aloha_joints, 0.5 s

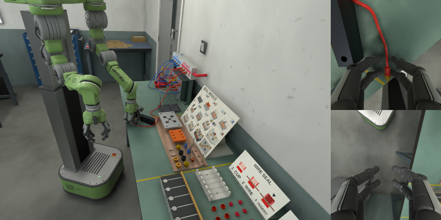R joints 35 -27 88 44 49 -132 -21, 405 -422 177, 0 0 -100, 82 57 0, 27, tips 18 -21 147, 18 21 146, -18 22 146, -18 -21 146. L joints -37 -13 71 20 27 -92 136, 420 -53 15, 2 0 -100, -31 -95 0, 19, tips 18 17 146, 18 -17 146, -18 -18 146, -18 19 146. Torso joints 800. Base. Camera 836 -1011 756, -17 83 -52, 97 24 6
[-0.643, -0.226, 1.240, 0.352, 0.465, -1.604, 2.376, 0.15, 0.018, 0.017, 0.146, 0.018, -0.017, 0.146, -0.018, -0.018, 0.146, -0.018, 0.019, 0.146, 0.604, -0.466, 1.533, 0.762, 0.850, -2.312, -0.361, 0.21, 0.018, -0.021, 0.147, 0.018, 0.021, 0.146, -0.018, 0.022, 0.146, -0.018, -0.021, 0.146, 0.800, 0.000, 0.000, 0.000]

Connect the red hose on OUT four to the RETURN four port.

[-0.642, -0.190, 1.201, 0.330, 0.466, -1.585, 2.397, 0.00, 0.018, 0.008, 0.143, 0.018, -0.005, 0.142, -0.018, -0.003, 0.142, -0.018, 0.005, 0.142, 0.603, -0.459, 1.530, 0.756, 0.850, -2.311, -0.359, 0.21, 0.018, -0.022, 0.147, 0.018, 0.022, 0.146, -0.018, 0.022, 0.147, -0.018, -0.022, 0.147, 0.800, 0.000, 0.000, 0.000]
